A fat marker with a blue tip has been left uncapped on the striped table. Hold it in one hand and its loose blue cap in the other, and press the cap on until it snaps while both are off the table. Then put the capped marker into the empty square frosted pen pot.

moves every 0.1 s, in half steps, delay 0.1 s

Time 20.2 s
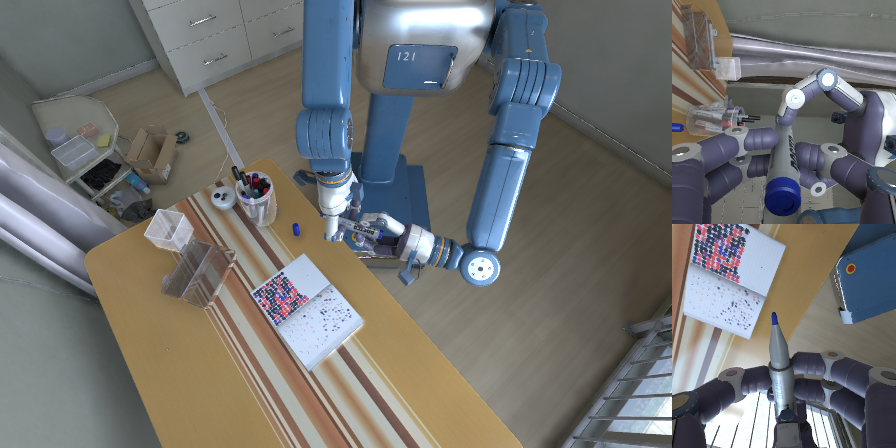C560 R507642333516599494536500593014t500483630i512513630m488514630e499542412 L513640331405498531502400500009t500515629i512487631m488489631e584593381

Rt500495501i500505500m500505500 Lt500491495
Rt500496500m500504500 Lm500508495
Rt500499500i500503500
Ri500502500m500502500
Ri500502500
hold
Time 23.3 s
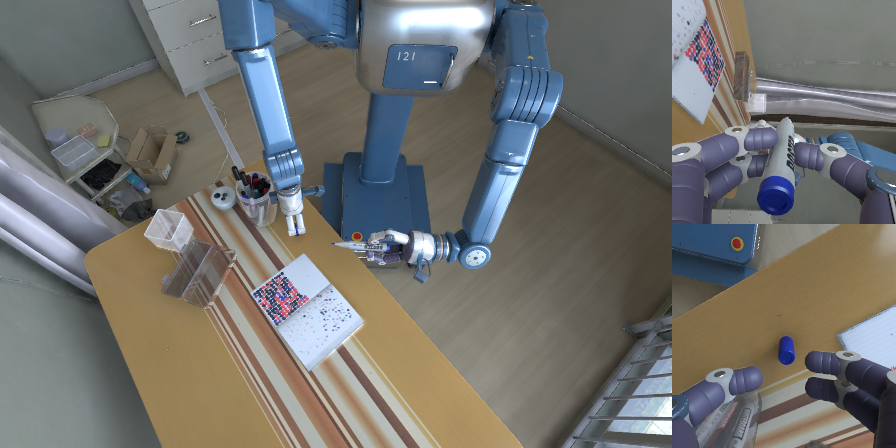C560 R475688363501600500525500403032t500475630i512524631m488524630e465557404 L520665333400500501500400500009t500514629i512487631m488489631e586596380

hold
Li500511494
R494508508t500503499i500499500m500499500
R496522507t500506498i500497499m500497499
R496540507499498501500t500503500i500499500m500499500
R496554507499496501500t500504499i500497499m500497499
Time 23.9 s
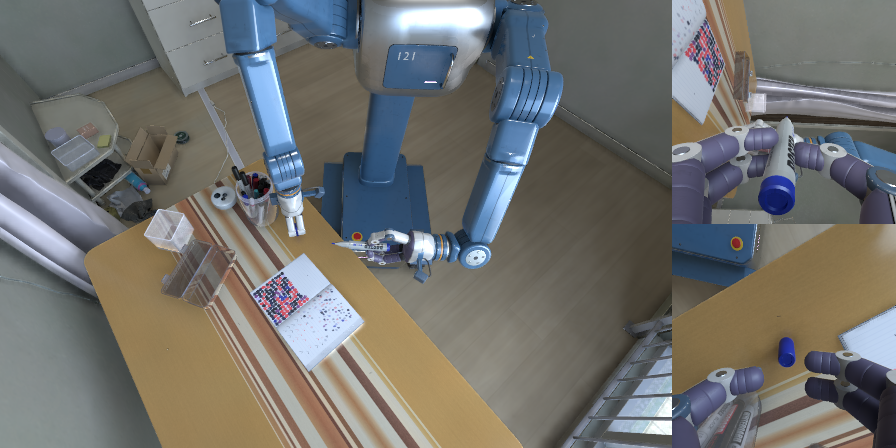C560 R475690362500600500524500403029t500477629i512523631m488523630e465559403 L520665333400500501500400500009t500514629i512488631m488489631e586596380

R496552507t500506498i500495498m500495498
R494536508t500507497i500494498m500494498
R496518510t500497501i500501501m500501501
R494506511t500495503i500501502m500501502 L499496507
Rt500495503i500502502m500502502
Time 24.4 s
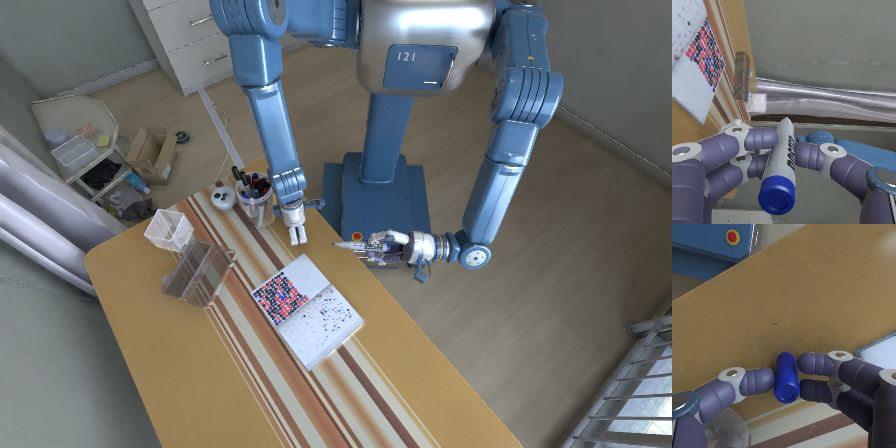C560 R475701362500600500526500403017t500484627i512518629m488518629e468566395 L520665333400500501500400500009t500514629i512488631m488489631e586596380

Rt500498501
Rt500506500i500495500m500495500
hold
Ri500495500m500495500
Rt500503500i500495500m500495500
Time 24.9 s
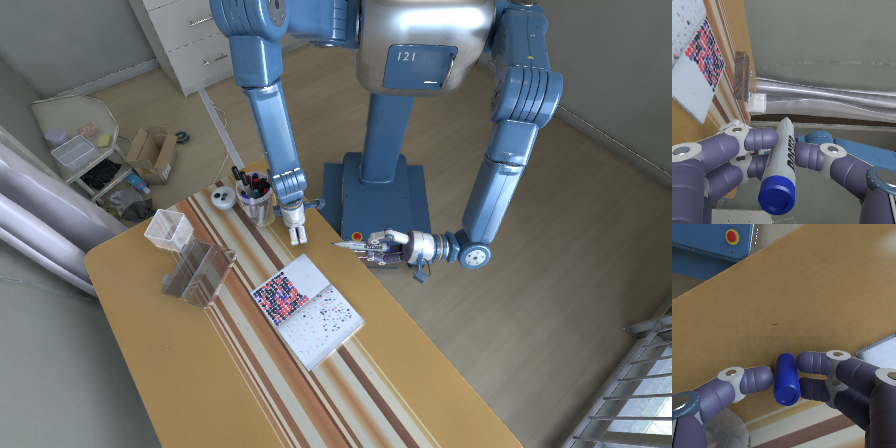C560 R475701362500600500526500403017t500483630i512517631m488517631e468567395 L520665333400500502500400500009t500514629i512488631m488489631e586596380

Rt500502500i500495500m500495500
Rt500502500i500495500m500495500
Rt500498500i500495500m500501500
Rt500502498i500498498m500498498
Rt500507495i500495496m500494496
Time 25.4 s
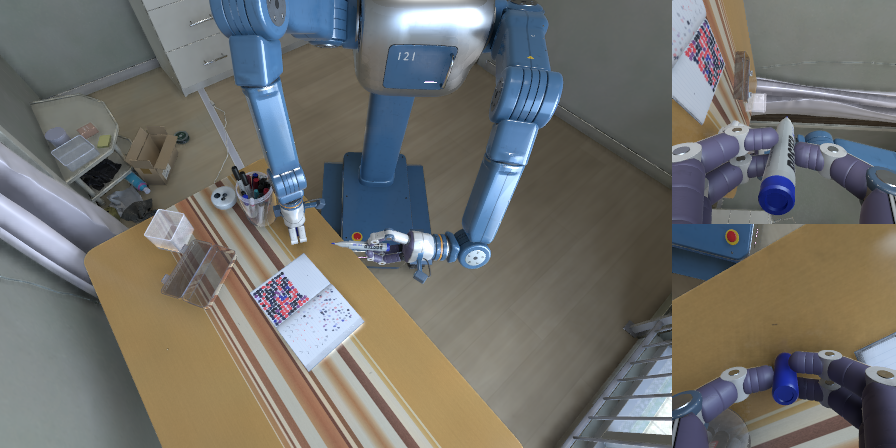C560 R475701362500600500526500403011t500484630i512511631m488513631e468567395 L520665333400500502500400500009t500514629i512488631m488489631e586596380

Rt500511494i500494496m500492496
Rt500507496i500495497m500494497
Rt500508496i500493496m500493497
hold
Rt500509496i500492496m500492497 Lt500492497i500511493
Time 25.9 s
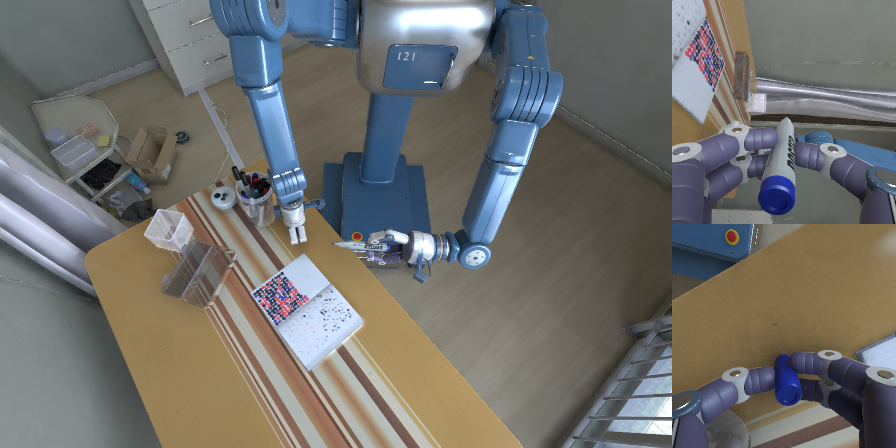C560 R475701362500600500526500403009t500486629i512511630m488512630e468567395 L520665333400500502500400500009t500514629i512488631m488489631e586596380

Rt500509495m500491496
R496490510t500510495i500491496
R497478508500500500500i500490495m500490495
R500464500501502490500t500511494
R503452489503506475500i500490494
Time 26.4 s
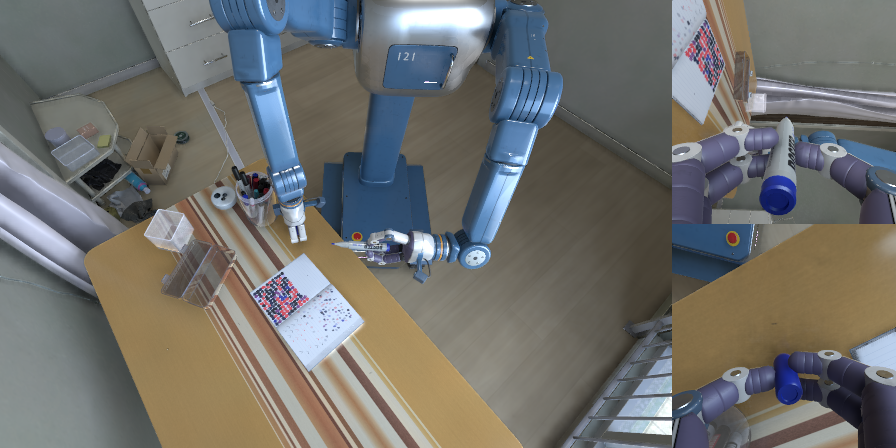C560 R476698362501600500526500403008t500486629i512511631m488512631e467565396 L520665333400500502500400500009t500514629i512488631m488490631e586596380

R507448479504508462500
R510452476504508450500i500489493m500490494
R513460476504508448500t500513493i500488493m500489494
R513462473504510445500t500513492i500488492m500488493
R516462473504510445500
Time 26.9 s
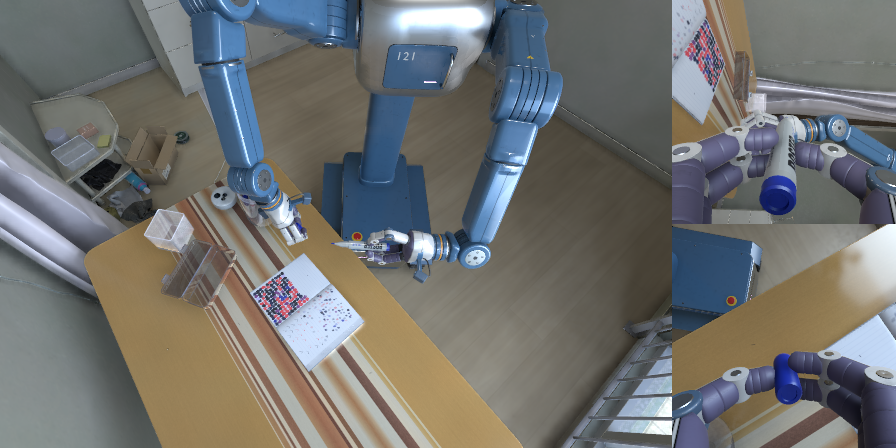C560 R480687354540592502518495402008t500486629i512511631m488512631e453566405 L519665333400500502500400500009t500514629i512488631m488490631e586596380

R514464475504510445500
R514466475504508445500 L500496506501500499500
R516466473504510442500 L500496506500500494500
R517466472504510445500 L499496507500500492500
R517468472504510445500 L499496507500500492500
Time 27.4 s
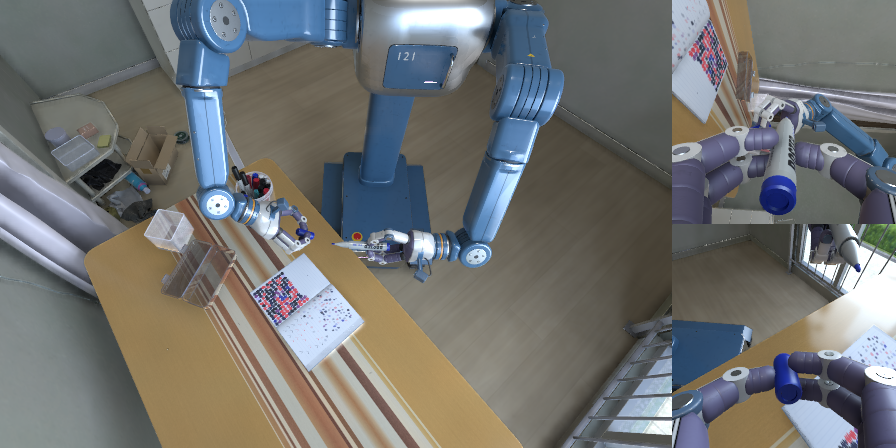C560 R485677346580560500505493400008t500486629i512511631m488512631e447577402 L520665333400503501497400500009t500514630i512488631m488490631e586594380

R518468473504510445500 L499496507500500494500
R520470475506510443500
R520472477506508449500
R521476482504508453500
R518478487506508460500
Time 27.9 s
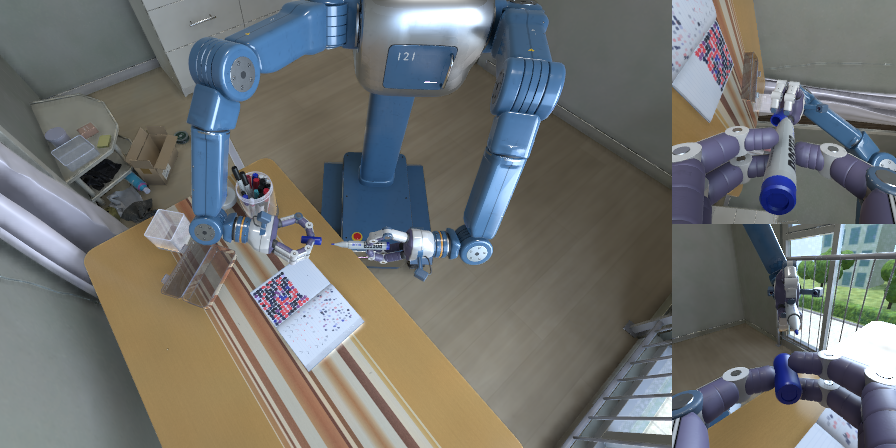C560 R490668337599515494495496400008t500486629i512511631m488512631e451593393 L519665334400507501493400500009t500514630i512488631m488490631e585592381

R511486494504504473500
R507492499503502486500
hold
R501496504501502499500
R500498506500502500500
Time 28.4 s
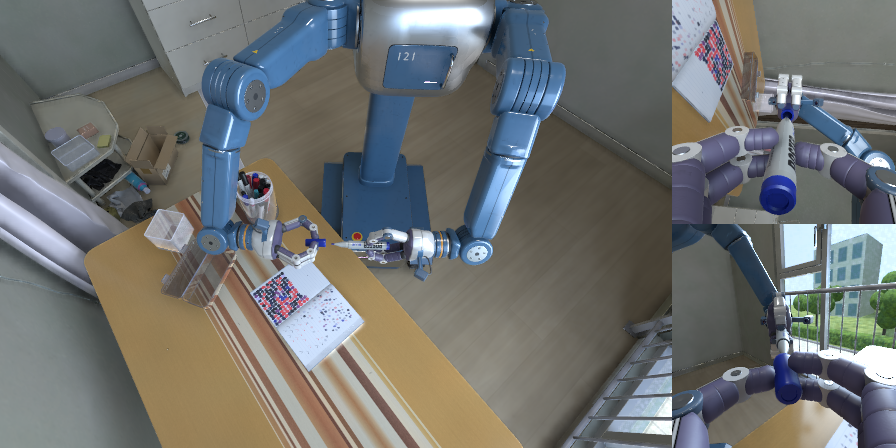C560 R493665335600498492492499400008t500486629i512511631m488512631e454601390 L520665334400507501493400500009t500515630i512488631m488490631e585592381

hold
hold
hold
R511498503500502500500
R527498501500504500500
R537500500500506500500
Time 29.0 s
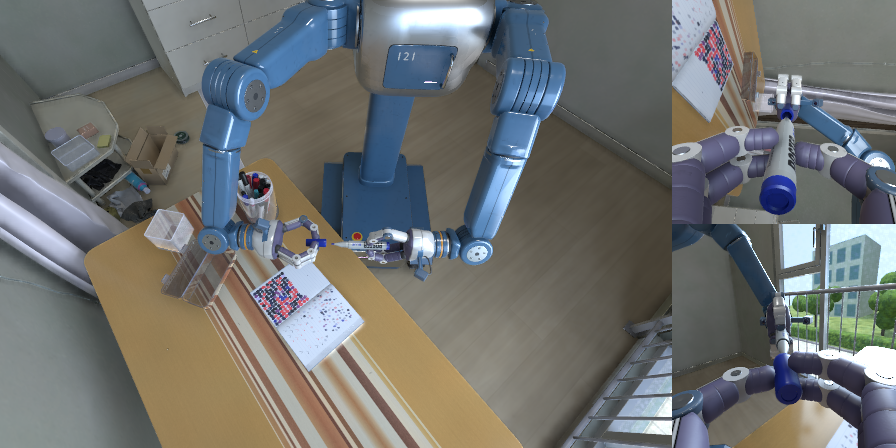C560 R494665335600497491491499400008t500486629i512511631m488512631e455601389 L519665334400507501493400500009t500515630i512488631m488490631e585592381

R540502503
R527500504
R513500504
R506498503
R504498504
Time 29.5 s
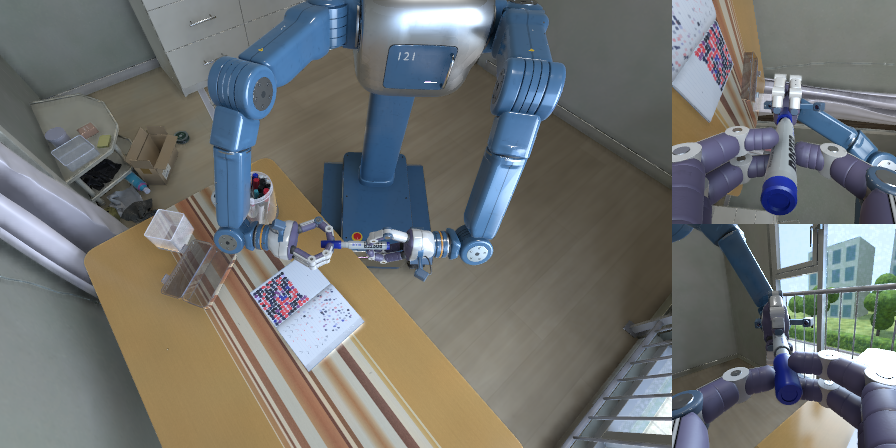C560 R502666334599497489489499401008t500486629i512511631m488512631e458599388 L520665334400507501493400500009t500515630i512488631m488490631e585592381

R504494504
R501490504 Lt500490495i500512492m500509494
R501490504 Lt500489495i500513492m500510494
R500492503 Lt500490495
R500498503 L499498504t500492496i500511493m500508495
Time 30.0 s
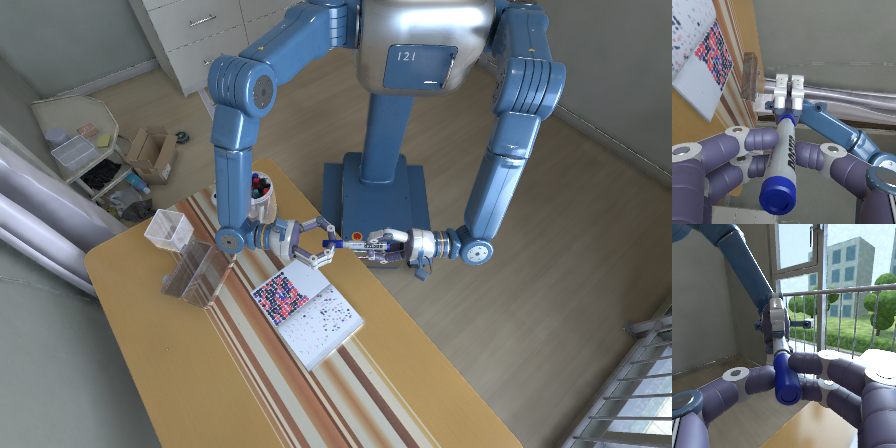C560 R503665334599497489489499401008t500486629i512511631m488512631e458598388 L520665334400507501493400500009t500515630i512488631m488490630e585592381

R501504504
R503504506
R504498504
hold
hold
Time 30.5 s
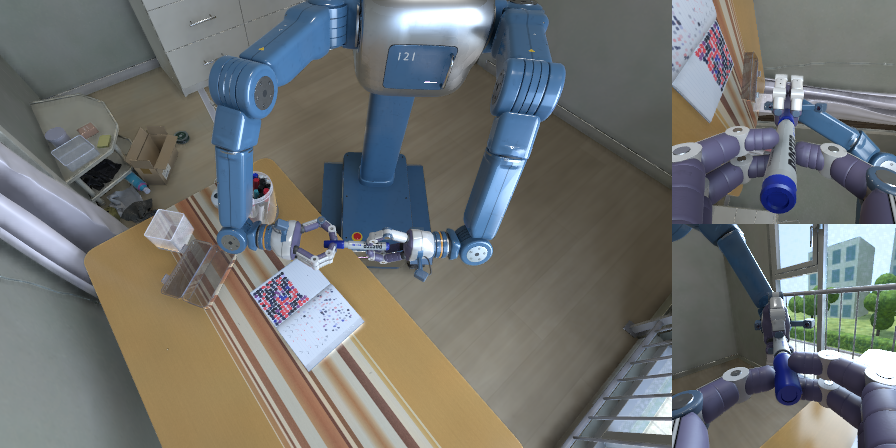C560 R503665334599497489489499401008t500486629i512511631m488512631e459598387 L519665334400507501493400500009t500515630i512488631m488490630e585592381

hold
R507498504
R518498504
R525498503 L500496506
R528498503 Lt500490496
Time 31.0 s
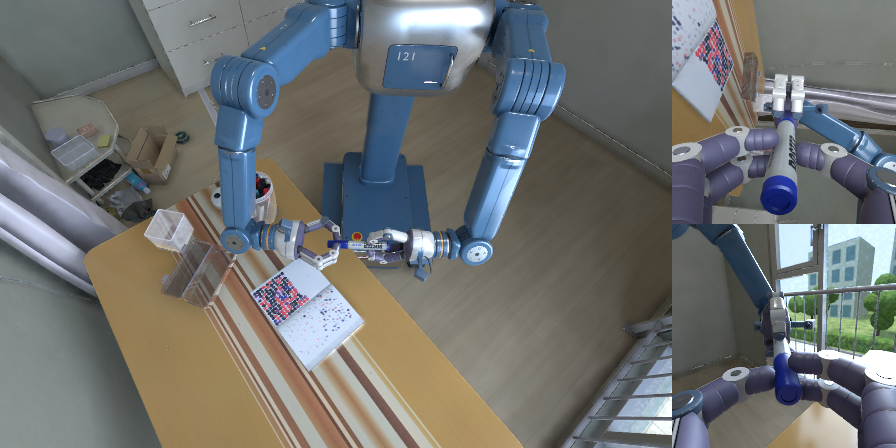C560 R506665334599497489489499401008t500486629i512511631m488512630e460598387 L520665334400507501493400500009t500515630i512488630m488490630e585592381

R531498503t500512493i500487492 Lt500489495i500512493m500509496
R530498504 Lt500486492i500512495m500510496
R525498506t500513492i500488494m500488494
Li500513494m500510495
hold
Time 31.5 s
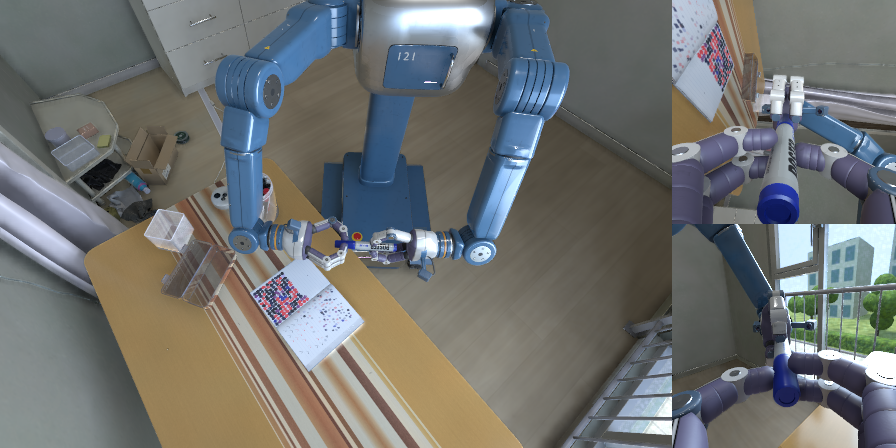C560 R510665334599497488488499401008t500486629i512511630m488511629e462597386 L521665333400506501494400500008t500515628i512487630m488492629e586592381

hold
R504498504
R496498504
R489498506
R486498506
R489498506
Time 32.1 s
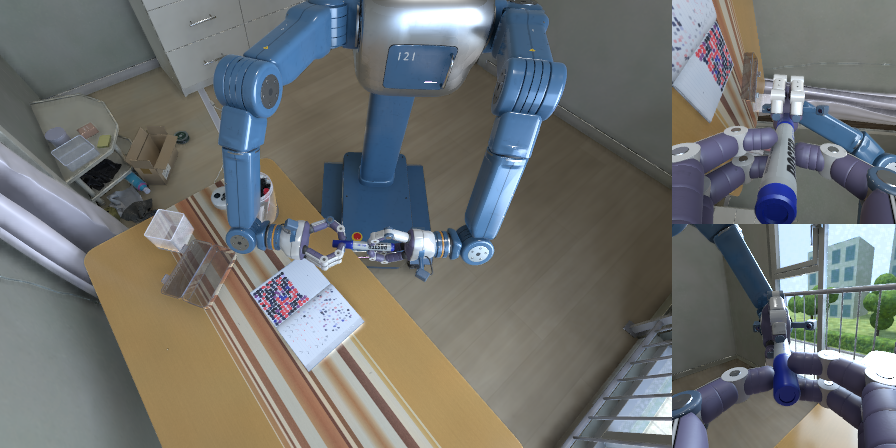C560 R508665334599497489489499401008t500486629i512511630m488511630e462597386 L520665334400507501493400500008t500514629i512487631m488492630e585592381

Lt500490495i500511494m500507496
Lt500490494i500512493
Lt500489493i500513493m500509495
Lt500491495i500510495m500507496
L499494504t500497498i500504498m500502498
L496492504t500501500i500499500m500499500
L494490506t500503500i500497500m500496500
L494490506t500506501i500495500m500495500
